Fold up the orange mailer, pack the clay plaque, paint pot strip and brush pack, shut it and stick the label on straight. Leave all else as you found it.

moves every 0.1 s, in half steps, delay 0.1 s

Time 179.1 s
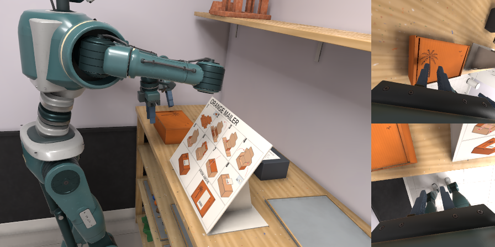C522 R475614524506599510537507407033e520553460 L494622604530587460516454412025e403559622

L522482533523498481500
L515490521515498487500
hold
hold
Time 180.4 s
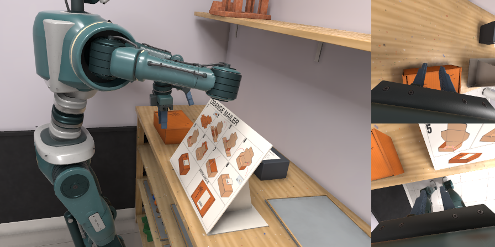C522 R489613512505600509529507405033e529553446 L521619600538587469504465406030e426557622

hold
hold
hold
hold
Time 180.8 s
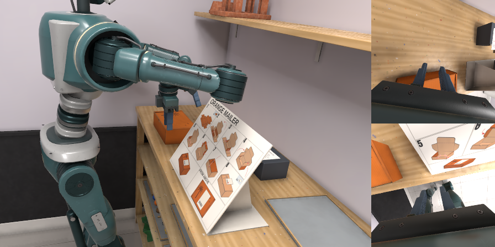C522 R492613511505599509527507404033e530553443 L526619597537587468502465406030e431557622

hold
hold
hold
hold
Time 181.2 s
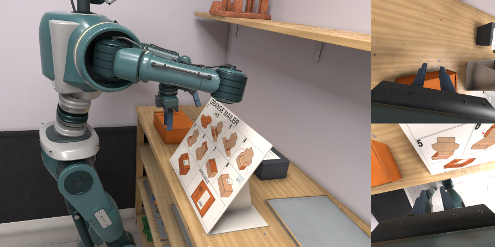C522 R492613511505599509527507404033e530553443 L526619597537587468502465406030e431557622

L524504495514514483500
L549508492528528465500
L559508487536536457500
L559506485536536457503
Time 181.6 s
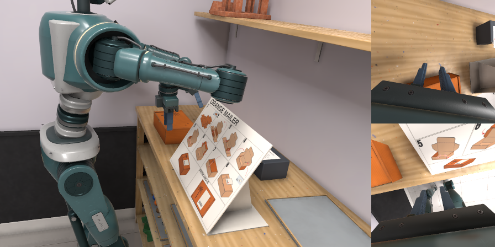C522 R492613511505599509527507404033e530553443 L531620596545585472490474404030e433558621

L555502480534534455500
L552498475533534457500e512512490
L546496469534536458500e513510490
L544490465534538458500
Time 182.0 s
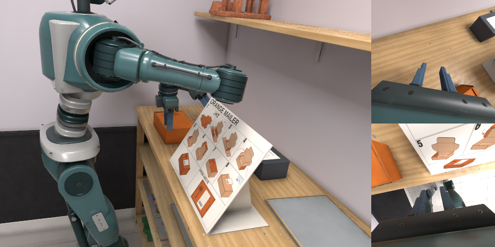C522 R492613511505599509527507404033e530553443 L542620592564574479462506408033e435562619

L539488457533538457500
L534484455533536457503
L529484447533536457500
L524480443533536457500
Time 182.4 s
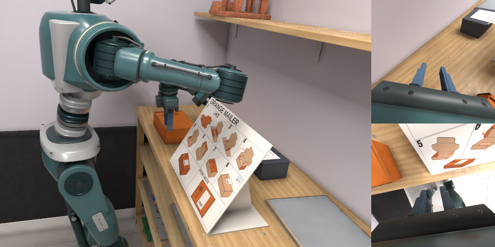C522 R492613511505599509527507404033e530553443 L552617583580555475446546430036e438566616

L517480436530536457500
L511476430530538457500
L504478429530538457500
L500476425529538455500
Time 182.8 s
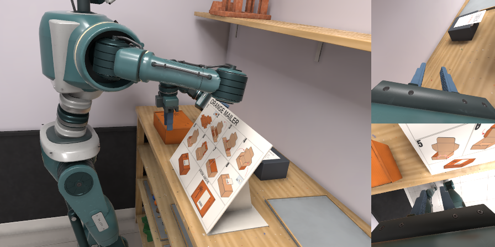C522 R492613511505599509527507404033e530553443 L555614571586538465449573454036e440568614

L490478421527536454503
L481478418526536453500
L474478414523538453500
L474482411523536456500
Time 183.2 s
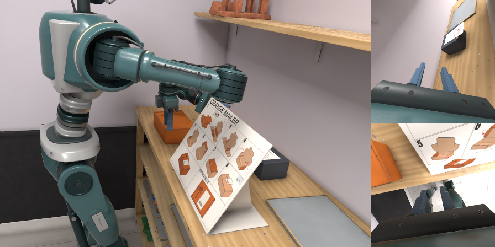C522 R492613511505599509527507404033e530553443 L553609555584519448469594483039e442572611

L488504403523526467500
L505528397524514481500
L525550399520500500500
L535562409517490511500
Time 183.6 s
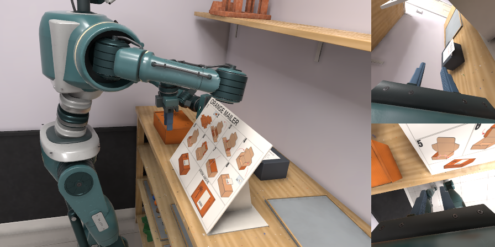C522 R492613511505599509527507404033e530553443 L551609535575509435491600504039e447578604

L531558433512490514500
L522548457
L516540471503498506500
L515540470503500506500
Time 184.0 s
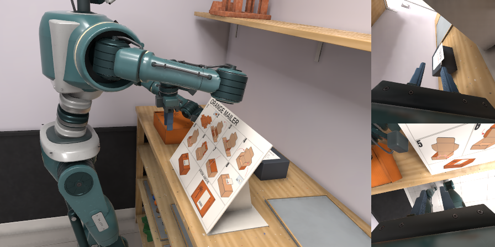C522 R492613510505599509527507404033e530553443 L557621520577520440484598512039e453586590

L516538469503500506500
L515536470
L509522481501500501500
L503508494501500501500
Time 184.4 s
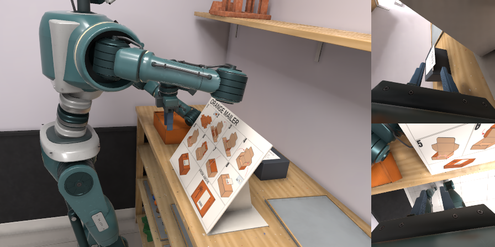C522 R492613510505599509527507404033e530553443 L560629513577523440482597514039e457587581

hold
hold
L514500488497500497492
L528502477496500493483
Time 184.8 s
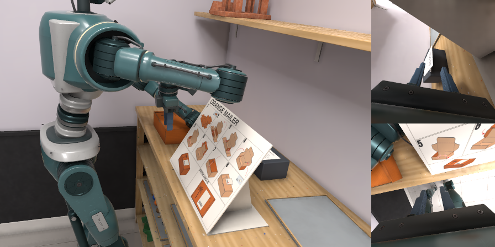C522 R492613511505599509527507404033e530553443 L560630512576524440481597515039e458587578

L533502471494500492500
L531502474494500494500
L518500484
hold
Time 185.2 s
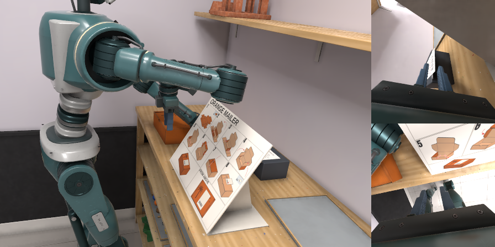C522 R492613510505599509527507404033e530553443 L566630507577518439486598511022e462587568

L501500501
L501500501500498500478
L500500500
hold
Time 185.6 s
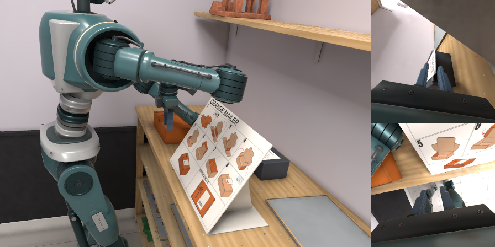C522 R492613511505599509527507404033e530553443 L567630507578518439486598510018e462587567

hold
hold
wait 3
L499502499
hold
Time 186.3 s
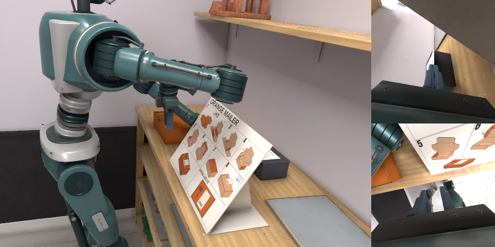C522 R492613511505599509527507404033e530553443 L567630507578517440486599510000e462587567

hold
L493484499500500500500
L486464500
L485450505499500499500
L489448509497500497500
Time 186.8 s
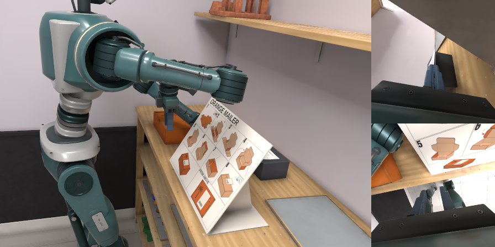C522 R492613510505599509527507404033e530553443 L566627506578517440486598510000e461587571

L492448509494500497500
L490450513494500497500
L480450536490500496500
L469450562487500496500e469488576
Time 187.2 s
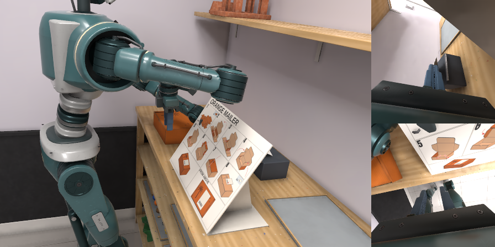C522 R492613510505599509527507404033e530553443 L563616508578514439487599507000e458587579

L459456577484500496500e459486583
L454460577486502495500e451488578
L442474572489502497500e441496571
L434486567493500499500e434498567
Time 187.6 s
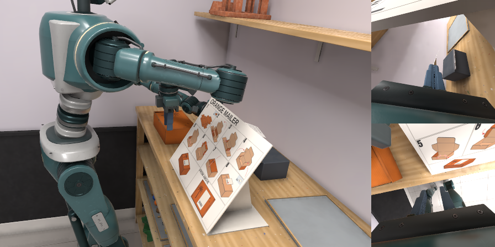C522 R492613511505599509527507404033e530553443 L555607523578506438490599498000e449585595

L428496564496498499500
L428500564497500497500
L426504562496500499500
L425502561496500499500
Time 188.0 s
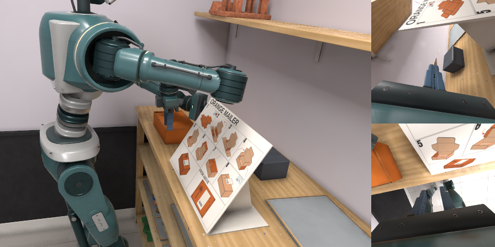C522 R492613511505599509527507404033e530553443 L541605537579503439491599494000e434585608

L425502561496500499500
L425502561
L425502561496500499500
L425502561e431464534
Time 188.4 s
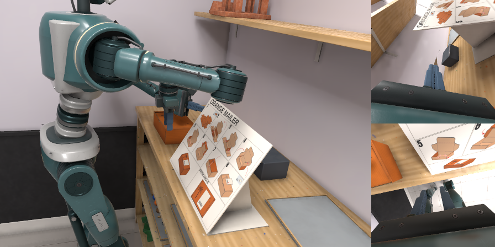C522 R492613511505599509527507404033e530553443 L525606550579501439492599491000e418581617

L426502562e433458530
R500500503 L426500562497500497500e434458526
R498500523503498497500 L425502561496500499500
R494500544507498496500 L428502561496500499500
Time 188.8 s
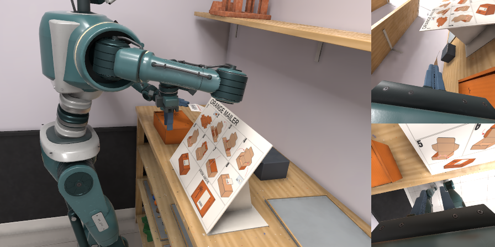C522 R492613511505599509527507404033e530553443 L509606563580499439493599489000e403573624

R493500554508498494500 L426502563
R493502554508496494500 L428508561497500500500
R493500554507496496500 L442528549
R494500555507496496500 L458548535497500500500
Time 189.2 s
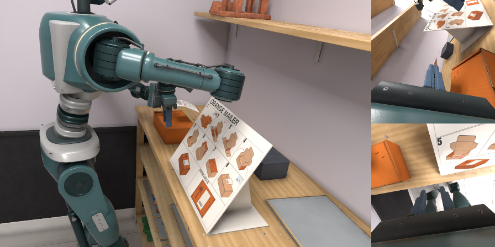C522 R491613521509599514529511405033e531555453 L494607576580497440493599487000e390566626

R494500555508498494500 L476550519
R493500554508498494500e494498547 L492538506499500499500
R493500554508496494500 L499528499
R495500551508496494500 L499528499
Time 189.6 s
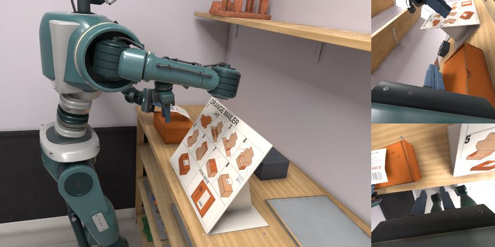C522 R489613532512597519531515406033e530555463 L488616581580496440494599485000e389568625

R495502531 L499528499
R497500511 L497526497
L497516497
hold
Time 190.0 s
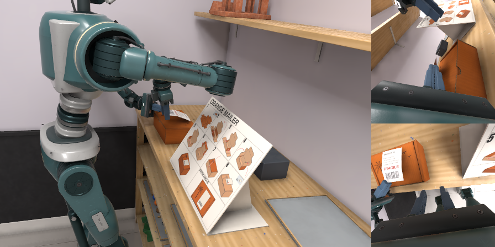C522 R489613539514596523533517407033e528556469 L488622581580496440494599485000e390571624

hold
hold
hold
hold
L501498501
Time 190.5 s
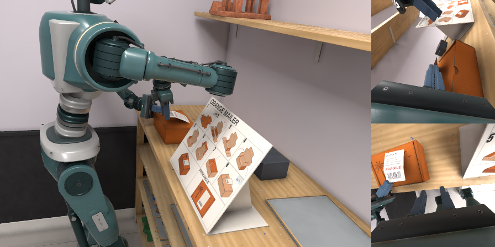C522 R489613539514596523533517407033e528556469 L487622581580496440494599485000e391571624

hold
hold
hold
R516506529497500497500 L499500499500498500500
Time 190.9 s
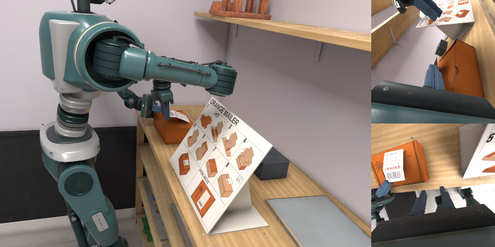C522 R489613539514596523533517407033e528556469 L488622581580496440494599485000e391571624

R531512560493502496500 L498500496500496500500
R537516577493502496500 L499500499500496500500
R536516576493502496500 L499500499
R536516573493502496500
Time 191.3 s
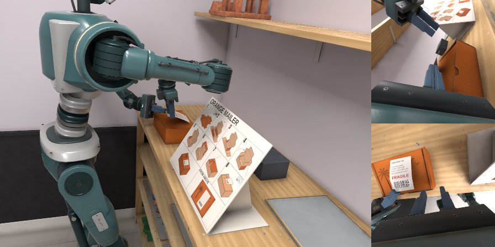C522 R495616551516597518533512406033e526556476 L487622581581496442494599485000e390571624

R537514574493502496500e473498560
R538516576494502494500e470494560
R537516574494502494500
R537514574494502494500
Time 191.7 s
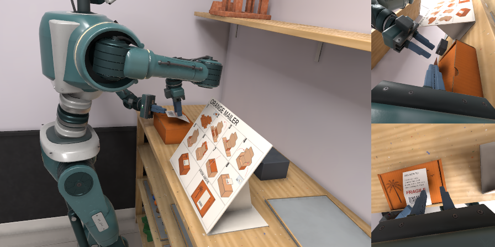C522 R503619566520597512532506405033e520556489 L487622580581496442494599485000e390571624

R534518571493502496500
R528534557496500496500
R519550541497500497500
R512546520
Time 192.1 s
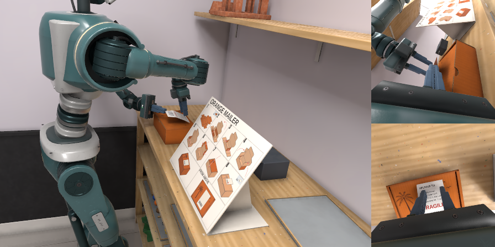C522 R509626580522597507531500405033e509559503 L487622580581496442494599485000e390571624

R504532507
R501524501
R499522501
hold
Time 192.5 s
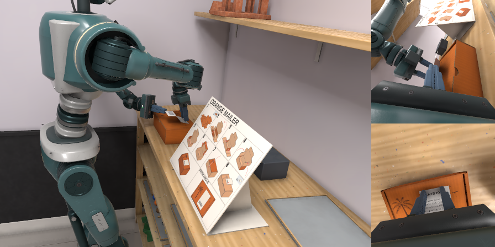C522 R510631581523597507531500405033e507562504 L487622580581497442494599485000e390571624

R501512499 L500496500499500499514
L499492499
L494488500
L475496509
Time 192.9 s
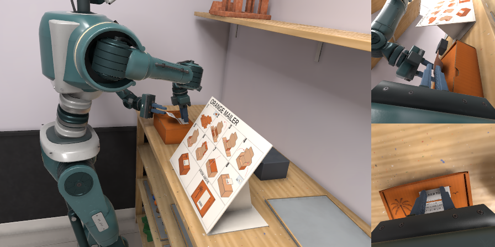C522 R510632581523597507531500405033e507563504 L487621580582496442494599485014e389571624

L454502514
L450504486
L466504448e487498499
L477510431504502501500
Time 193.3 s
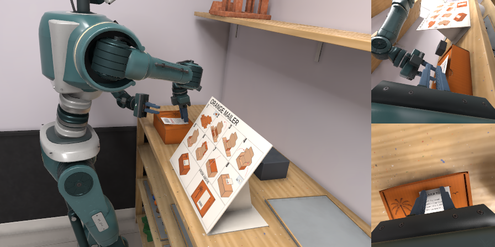C522 R510632581523597507531500405033e507563505 L479622579582496442494599485014e384569624

L480518437511502503500
L488530461521502507500
L500542486530502509500
L514552503530502509500
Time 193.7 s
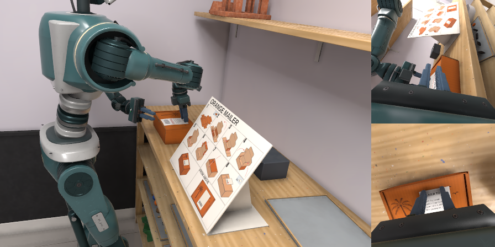C522 R510632581523597507531500405033e507563505 L476626568581505442491599496014e383570623

L527554509523502508500
L531536511511502505500
R499506499 L526514511
R484506493 L516502507501500501500
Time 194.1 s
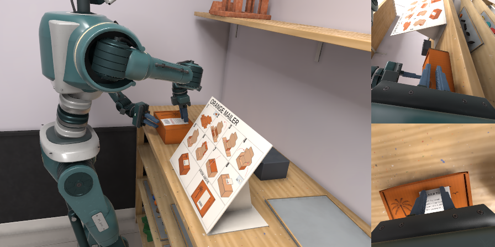C522 R510632581523597507531500405033e507563505 L481635569580517442486599510014e387573623

R467508488e504498496
R456508485
R453508486
R452508484
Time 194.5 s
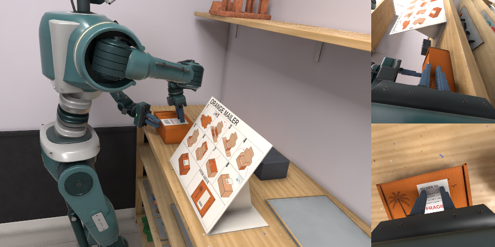C522 R505632579524597508531500405033e507562504 L481635570579517442486598510014e388573623

R452508484
R452508484
R452508484
R452508484
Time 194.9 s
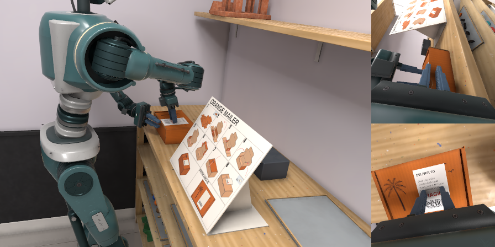C522 R496633577524597508531500405033e508563503 L481635570579517442486598510014e388573623

R454508484
R469508489e499500501
R484500493 L499498507500498500503
R495466487 L475492529
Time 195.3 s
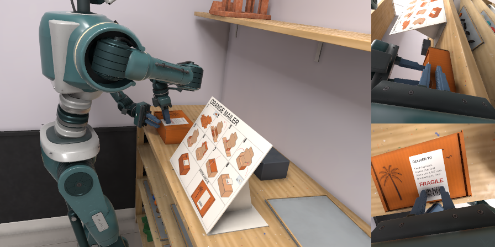C522 R489633574524597508531500405033e507564504 L481635570579517442486598510014e388573623

R502428474503500503503 L450484552500500500510
R510426446507498504500 L446474571
R517448419509498505500 L462464580500500500507
R520464403510498507500e567482401 L474460585
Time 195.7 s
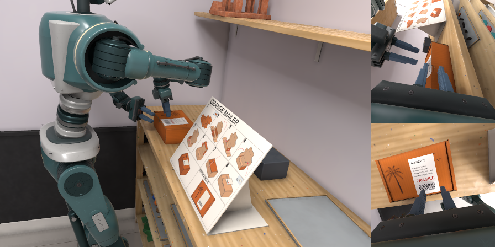C522 R490621567521597511532504405036e514559498 L473631582580517442486598510029e382566624

R519466402513498507500e560480394 L474460585500500500508
R518466401513496507500e550482390 L472460587
R518466401510496507504e541484384 L475464581
R519466402510498507500e530486382 L484476551
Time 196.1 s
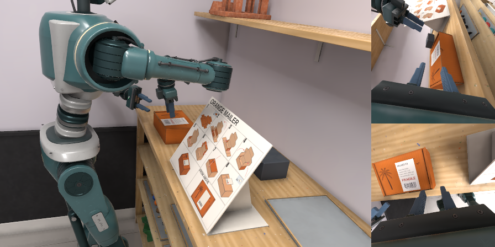C522 R494614546517596520534514407038e526555476 L467622600580517442486598510040e375556625

R518468409510498507500e519484385
R510480440
R504494476
L500502503499500501500
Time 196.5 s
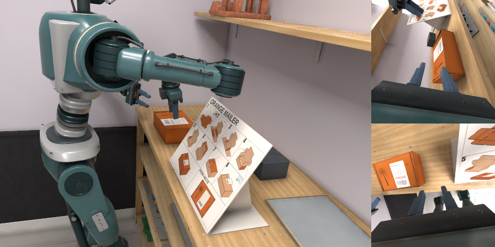C522 R497608531513596526534521408040e531552454 L466620604580517442486599510040e374554624

hold
hold
hold
hold
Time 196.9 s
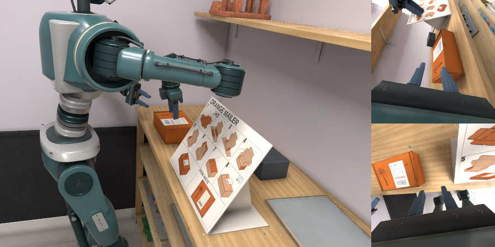C522 R497608531513596526534520408040e531552454 L466620604580517442486598510040e374554624

L480474492500500500505
L460446484500500500510
L450432483
L452438484
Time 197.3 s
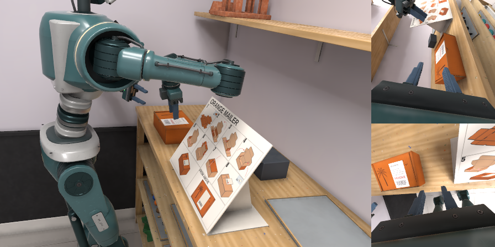C522 R497608531513596526534520408040e531552454 L461613602580517442486598510050e369549623

L470460491
hold
hold
hold
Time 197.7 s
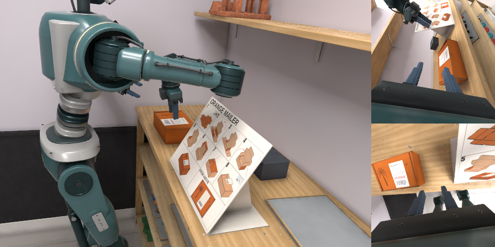C522 R497608531513596526534520408040e531552454 L455606601580517442486598510050e361541620

hold
hold
hold
hold
